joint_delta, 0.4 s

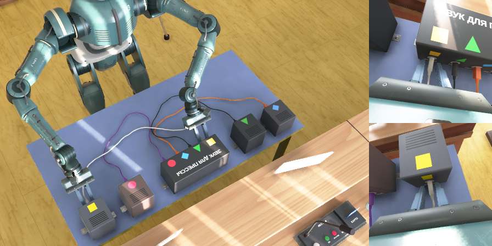R joints 83 54 -104 68 78 -32 -158, 657 -421 52, 65 1 -76, 3 -100 1, 25. L joints 94 21 -121 79 54 -46 -97, 649 121 52, 64 0 -77, 0 -100 1, 27. Torso joints 366. Base. Camera 1434 -546 1639, -46 33 -82, 54 84 4

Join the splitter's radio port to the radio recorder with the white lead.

R511518500528486489514503 L513510502524501488504501 B500500500
